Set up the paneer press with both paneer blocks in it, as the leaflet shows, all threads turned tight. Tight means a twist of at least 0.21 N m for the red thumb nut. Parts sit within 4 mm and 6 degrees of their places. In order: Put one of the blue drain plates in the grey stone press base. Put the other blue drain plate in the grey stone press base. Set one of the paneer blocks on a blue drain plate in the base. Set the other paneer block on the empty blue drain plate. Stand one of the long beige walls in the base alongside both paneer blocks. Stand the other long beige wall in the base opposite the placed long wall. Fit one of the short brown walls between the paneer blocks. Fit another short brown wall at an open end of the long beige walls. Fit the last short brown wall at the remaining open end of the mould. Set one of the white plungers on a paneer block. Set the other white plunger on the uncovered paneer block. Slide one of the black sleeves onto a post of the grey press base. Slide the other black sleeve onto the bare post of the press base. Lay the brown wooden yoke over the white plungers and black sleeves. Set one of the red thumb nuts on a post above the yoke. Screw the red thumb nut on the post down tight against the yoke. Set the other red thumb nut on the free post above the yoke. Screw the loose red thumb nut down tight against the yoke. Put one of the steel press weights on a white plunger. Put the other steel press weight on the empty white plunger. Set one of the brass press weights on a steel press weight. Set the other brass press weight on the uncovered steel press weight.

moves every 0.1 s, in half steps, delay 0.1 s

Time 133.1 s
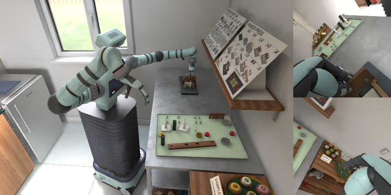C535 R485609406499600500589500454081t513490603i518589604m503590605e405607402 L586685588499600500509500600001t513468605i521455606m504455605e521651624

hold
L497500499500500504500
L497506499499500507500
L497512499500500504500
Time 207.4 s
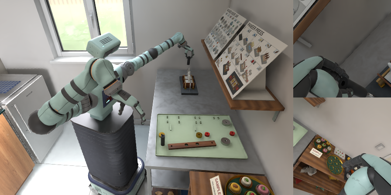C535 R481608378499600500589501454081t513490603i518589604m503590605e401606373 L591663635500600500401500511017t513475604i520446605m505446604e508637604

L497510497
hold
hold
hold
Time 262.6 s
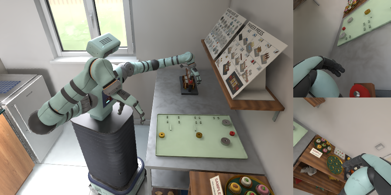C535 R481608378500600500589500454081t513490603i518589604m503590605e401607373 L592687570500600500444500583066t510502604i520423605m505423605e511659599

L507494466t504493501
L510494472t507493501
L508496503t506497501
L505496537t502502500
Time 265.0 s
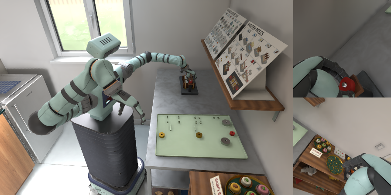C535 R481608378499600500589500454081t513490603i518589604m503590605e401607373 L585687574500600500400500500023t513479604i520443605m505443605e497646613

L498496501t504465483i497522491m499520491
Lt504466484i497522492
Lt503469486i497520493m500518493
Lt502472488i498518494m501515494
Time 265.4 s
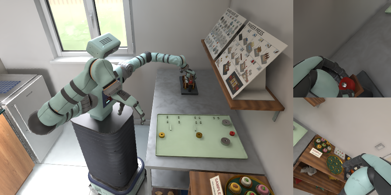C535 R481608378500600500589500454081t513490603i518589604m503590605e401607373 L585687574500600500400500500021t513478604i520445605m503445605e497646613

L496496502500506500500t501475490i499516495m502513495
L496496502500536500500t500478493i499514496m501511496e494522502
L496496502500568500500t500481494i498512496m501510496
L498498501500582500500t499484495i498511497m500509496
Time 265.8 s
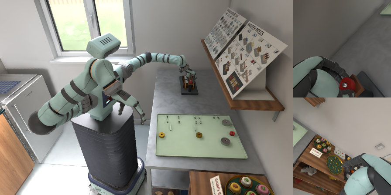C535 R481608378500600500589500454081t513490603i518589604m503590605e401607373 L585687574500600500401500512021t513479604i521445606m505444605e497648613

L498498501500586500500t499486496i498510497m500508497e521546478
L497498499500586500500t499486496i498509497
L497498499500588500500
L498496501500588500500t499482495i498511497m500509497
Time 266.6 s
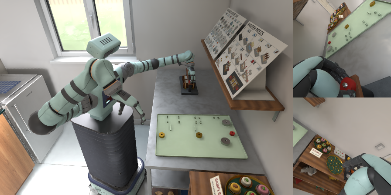C535 R481608378499600500589500454081t513490603i518589604m503590605e401607373 L585687574500600499474501597022t515480604i520445605m505446605e511657600

Lt497476492
L497496499502504499500t496478493i498512496m500509496
L497496499502522499500t495479493
L497496499500540500500t495481494i498511497m500508497
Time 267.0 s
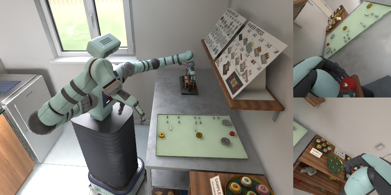C535 R481608378500600500589500454081t513490603i518589604m503590605e401607373 L585687574500600500477500597022t515480604i520445605m505446605e512657599

L497496499500530500500t495482494i499510497m501507497
Lt494483495
hold
Li498510497
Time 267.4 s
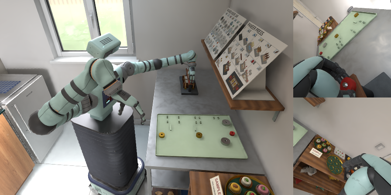C535 R481608378499600500589501454081t513490603i518589604m503590605e401607373 L585687574500600500496500600022t515480604i521445606m505446605e516656595

L497496499500506500500t494481494
L497496499500524500500t494480494
L497496499500540500500t494478493i498511496m500508497
L497496499500532500500t494477492i498513496m500510496
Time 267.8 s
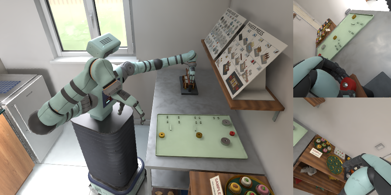C535 R480608378500600500589500454081t513490603i518589604m503590605e401607373 L585687574500600500504500600022t515480604i520445606m506446605e518655592

hold
hold
Lm499509496
Lt495483495i499510497m500507497
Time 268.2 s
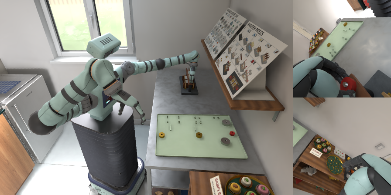C535 R481608378499600500589500454081t513490603i518589604m503590605e401607373 L585687574500600499517501599022t515480604i520445606m506446605e521653588

L497498499t498494499i500503499m500503499
Lt500501500i500499500m501500500
Lt500501500m500498500
Lt499502500i500498500m500498500
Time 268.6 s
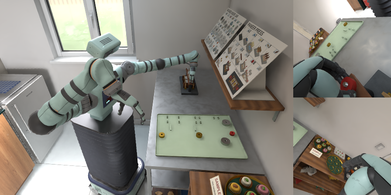C535 R481608378500600500589500454081t513490603i518589604m503590605e401607373 L585687574500600499517500599024t516481605i521444606m505445605e521653588

L496498500t499502500i500498500m500497500
Lt499505500i500493500m500493500
Lt498508500i500490500m500490500
L496494500t498505500
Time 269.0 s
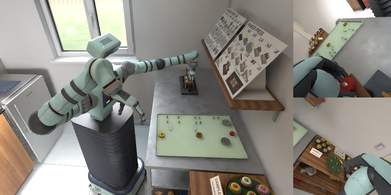C535 R481608378499600500589500454081t513490603i518589604m503590605e401607373 L585687574500600500517500598034t515485605i520439606m506440605e521653588

L496480500i500496500m500495500
L495464498t499500500
L480450494
L461448484
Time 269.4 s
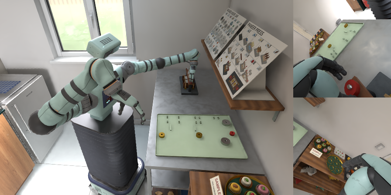C535 R481608378499600500589500454081t513490603i518589604m503590605e401607373 L585682573500600500518500598044t513489605i521433606m506433605e521651589

L439472476500500500500
L421502469
L416522467e437534556
L420532467
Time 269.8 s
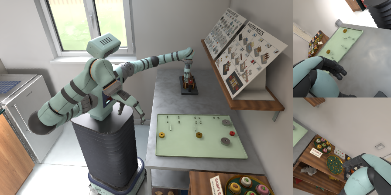C535 R480608378500600500589500454081t513490603i518589604m503590605e401607373 L571679568501600501518499598044t513489605i521433606m506433605e511652601

L432536473
L447534479
L468520488
hold
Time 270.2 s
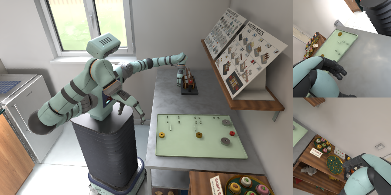C535 R481608378499600500589501454081t513490603i518589604m503590605e401607373 L558687562501600500517500598044t513489605i521433606m506433605e500660609

hold
hold
B500500497
B500500489
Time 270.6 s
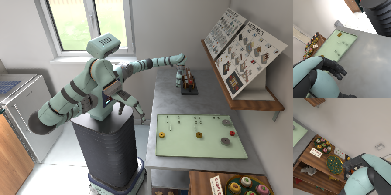C535 R481608378499600500589500454081t513490603i518589604m503590605e401607373 L557687562500600500518500598044t513489605i521433606m506433605e499661609

B500499478
B500499467
B500498456
B501498446
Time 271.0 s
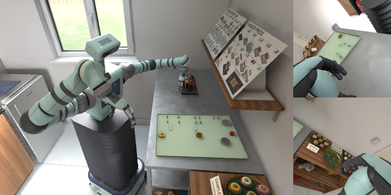C535 R470608373499600500585500447081t513490603i518589604m503590605e392607374 L562687550500600500526500597044t513489605i521433606m506433605e505661604

B501498439
B500498433
B500497428
L496496502 B500497425
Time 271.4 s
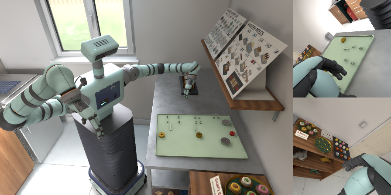C535 R444609364499600500573501432081t513490603i518589604m503590605e369607380 L568687520500600500544500590044t513489605i521433606m506433605e522661584

B500497424
B500497426
B500497429
B500498435
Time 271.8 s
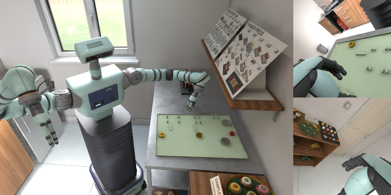C535 R410608360500600500555500417081t513490603i518589604m503590605e341607393 L567687483500600500564500577044t513489605i521433606m506433605e538661556

B500498441
B500498448
B500498458
B500499469
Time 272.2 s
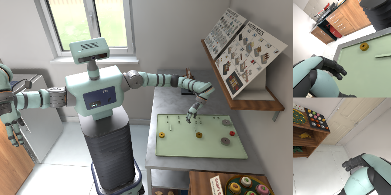C535 R385608363500600500540500408081t513490603i518589604m503590605e322607409 L561687456500600500576500565044t513489605i521433606m506433605e545661532

B500500480
hold
hold
hold
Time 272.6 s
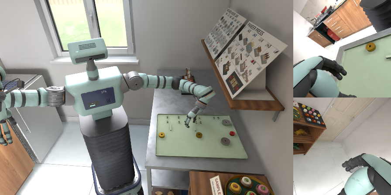C535 R378608364500600500535500406081t513490603i518589604m503590605e316607415 L558687449500600500579500561044t513489605i521433606m506433605e547661523

hold
hold
L506490504500498500500
L517486508499494498500
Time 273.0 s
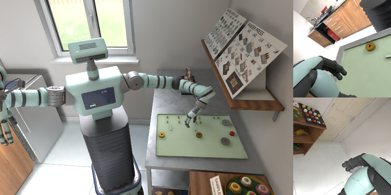C535 R378608364500600500535500406081t513490603i518589604m503590605e316607415 L559687449500600500579500561044t513489605i521433606m506433605e547661523

L520494511500482496500
L520504511499472494500
L522508510499468492500
L526512510499466492500
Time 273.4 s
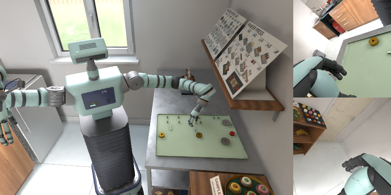C535 R378608364500600500535500406081t513490603i518589604m503590605e316607415 L564687451503600500568498573044t513489605i521433606m506433605e546661526

L531516511499466494500
L535518511501468493500
L543518509500468491500
L549518507499466492500
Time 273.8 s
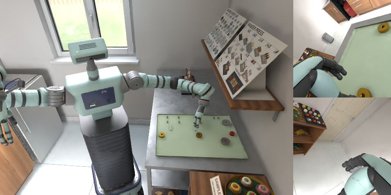C535 R378608364500600500535500406081t513490603i518589604m503590605e316607415 L572691453508600501547495588044t513489605i521433606m506433605e544664530

L556518504499468492500e496520491
L564518503499468492500
L572518501496468491500
L581518500495468489500
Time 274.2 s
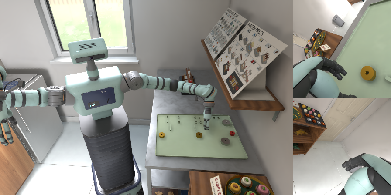C535 R378608364500600500535500406081t513490603i518589604m503590605e316607415 L586696454513599503523494597044t513489605i521433606m506433605e543668529

L586518497496468491500
L589516494496466491500
L588516492495466489500
L583514495495468489500
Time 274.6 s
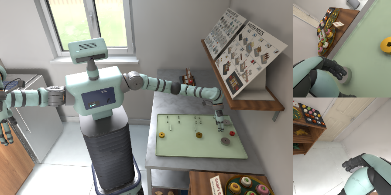C535 R378608364500600500535500406081t513490603i518589604m503590605e316607415 L606701453518598504498497600044t513489605i521433606m506433605e545669521

L572512495497470488500
L561512495498472490500
L550514496498484494500
L540514498
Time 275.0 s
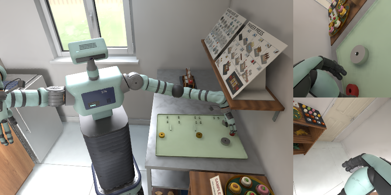C535 R378608364500600500535500406081t513490603i518589604m503590605e316607415 L622705452522597506476500597044t513489605i521433606m506433605e546668511

L522506499
L504498498501500497500
L498496501
hold
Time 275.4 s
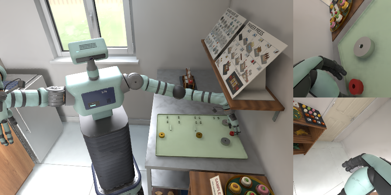C535 R378608364500600500535500406081t513490603i518589604m503590605e316607415 L626707451523597506476500597044t513489605i521433606m506433605e547666503

L496498502
L496512502
L499524503
L499520503
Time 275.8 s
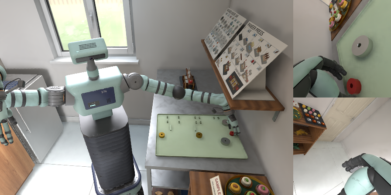C535 R378608364500600500535500406081t513490603i518589604m503590605e316607415 L626710451523597506476500597044t513489605i521433606m506433605e547667503

L496510502
hold
hold
hold
L498498501t500497500i499504500m500503500
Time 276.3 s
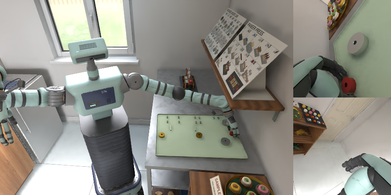C535 R378608364500600500535500406081t513490603i518589604m503590605e316607415 L626712451523597506476500597044t513489605i521433606m506433605e547668502

L498500501t500491500i499509500m500508500
Lt500488500i500513500m500512500
Lt500490500i500507500m500507500
Lt500496500i500505500m500505500
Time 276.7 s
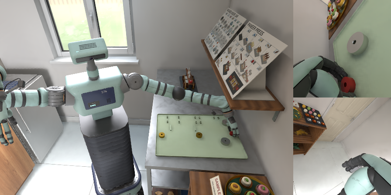C535 R378608364500600500535500406081t513490603i518589604m503590605e316607415 L626713451523597506476500597029t513482605i520441606m506440605e547668502

Lt500496499i499504499m500502499
Lt501489497i499508498m499506498
L496492502t502481493i499511496m499508496
L494478502t502480493m500509496
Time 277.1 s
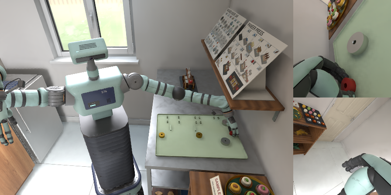C535 R378608364500600500535500406081t513490603i518589604m503590605e316607415 L626713451523597506476500597024t513480605i520444606m505443605e547668502

L489460505t502479493i498512496m500510496
L470444506i498512497m500510497
L450436511
L434436513t502479494
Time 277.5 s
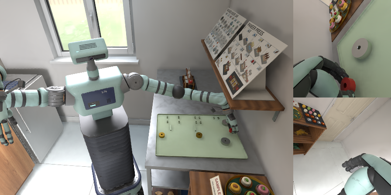C535 R378608364500600500535501406081t513490603i518589604m503590605e316607415 L623706452524597506475500597022t513479604i520445605m505444605e547668509

L423440514
L419442515e488494568
L419444515t502481495i498511497m500509497
L424438511t502482495i498510497m500508497
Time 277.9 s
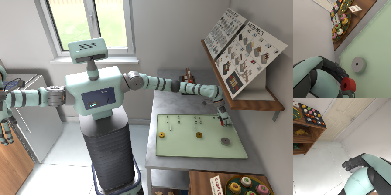C535 R378608364500600500535500406081t513490603i518589604m503590605e316607415 L608692455524597506475500597022t513479604i521445606m505444605e545667526

L432430510
L449418507t502483495
L466412502499498503500i499509497m499507497
L481420495
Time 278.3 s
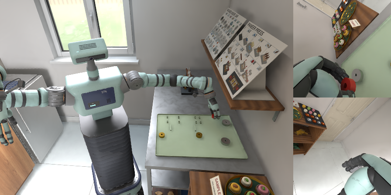C535 R378608364500600500535500406081t513490603i518589604m503590605e316607414 L593678457524597506475500597023t513480604i520445606m506444605e544660535

L493436494500500500500t502482495i498510497m499508497
L498462496t502480494i498511497m500509497
L498484501t502479494
hold
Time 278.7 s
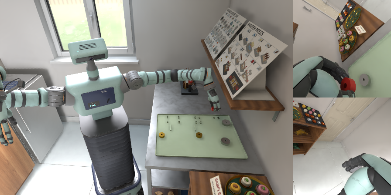C535 R378608364500600500535500406081t513490603i518589604m503590605e316607414 L591665455524597506475500597023t513479604i520445606m505444605e545651534

hold
Lt502481494
L498498501 B497502506
Lt502482495 B493505517
